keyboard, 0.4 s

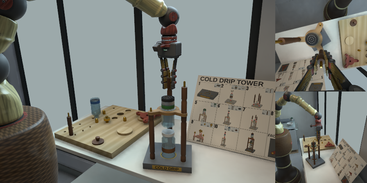R 127 271 978, 1 100 0, -74 1 67, 20. Base. Camera 1403, -1 29 96, 100 4 0

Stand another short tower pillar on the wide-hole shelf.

> d1 f12 w1 x11
